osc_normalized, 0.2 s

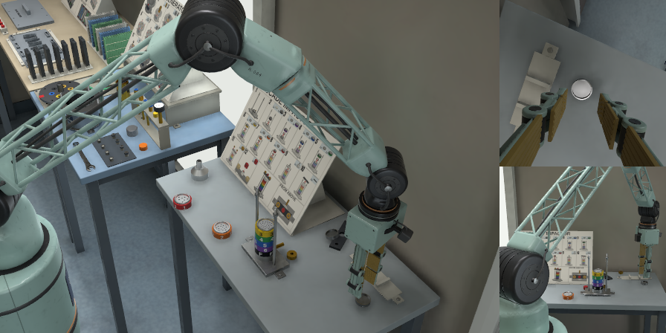R 753 -475 923, -1 2 -100, -97 -26 1, 50. Camera 6 -1200 2047, 40 68 -61, 86 -51 0

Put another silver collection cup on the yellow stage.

[0.014, -0.032, -0.038, 0.000, 0.000, 0.000, 0.44]
